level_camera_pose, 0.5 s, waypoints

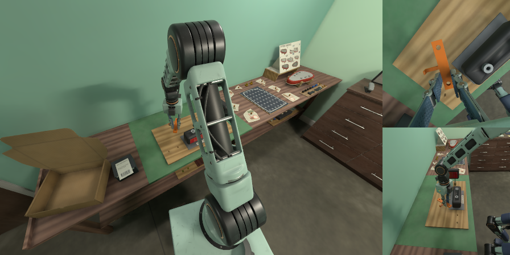R -97 572 540, 0 100 1, 100 0 -4, 23. Base. Camera 698, 0 74 68, 100 0 0
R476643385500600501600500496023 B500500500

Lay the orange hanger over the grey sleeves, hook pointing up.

R493637384500600500582500442010
